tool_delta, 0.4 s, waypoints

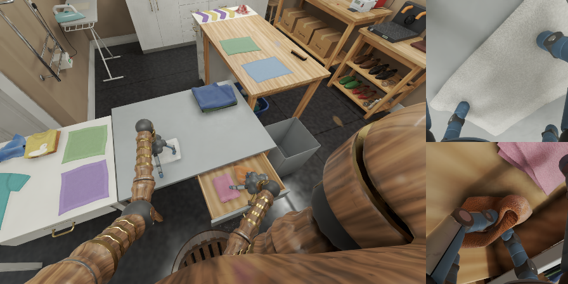R 220 1037 405, -17 87 47, -29 -50 81, 5, tips 0 -11 179, 116 0 177, -1 14 179, -116 0 177. L -328 945 532, 0 100 1, -97 1 -26, 150, tips 0 85 179, 144 0 160, 0 -85 179, -144 0 160. Base. Head -20 56. Camera 1767, 0 83 56, 100 0 0

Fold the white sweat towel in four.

R499484511512500500495t500532476i500500500m501455462r500500500 L501500504500500500498t500498500i503500497m499501501r497500497 B500500500 E501500
